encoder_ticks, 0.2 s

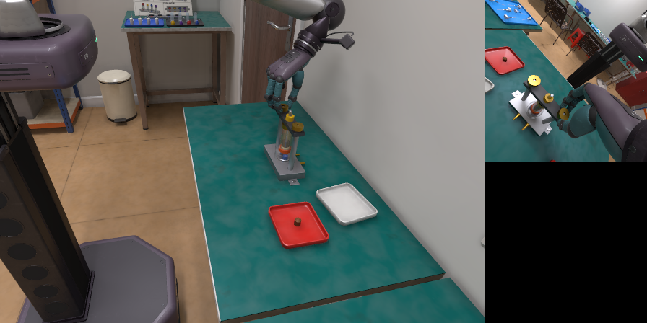R joints -26 88 -68 51 -129 -103 -38, 587 -16 149, 1 -1 -100, -96 -29 -1, 18, tips 14 29 124, 24 62 125, 6 62 125, -9 41 58, -21 40 52. Torso joints 820. Base. Camera 306 -677 485, 21 78 -59, 97 -23 5
1747,3044,1275,2626,580,872,1618,18,14,29,124,24,62,125,6,62,125,-9,41,58,-21,40,52,820,0,0,2048

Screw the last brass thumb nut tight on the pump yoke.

1851,3028,1338,2581,715,801,1962,3,17,48,118,22,52,122,5,52,121,-10,42,56,-21,41,51,820,0,0,2048
